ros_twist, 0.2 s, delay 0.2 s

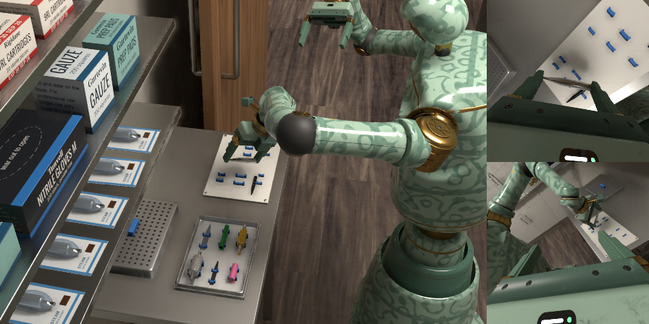R 407 -93 324, 4 88 -48, 96 -16 -21, 110. L 550 158 77, 43 5 -90, -67 -65 -35, 89. Camera 116 1461 1189, 24 -73 -63, -95 -32 0

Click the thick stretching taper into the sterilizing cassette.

right_twist: {linear: {x: 0.000, y: 0.000, z: 0.000}, angular: {x: 0.00, y: 0.00, z: 0.00}}
right_gripper: {position: 0.110}
left_twist: {linear: {x: -0.002, y: 0.164, z: 0.004}, angular: {x: 0.56, y: 0.19, z: -1.36}}
left_gripper: {position: 0.079}
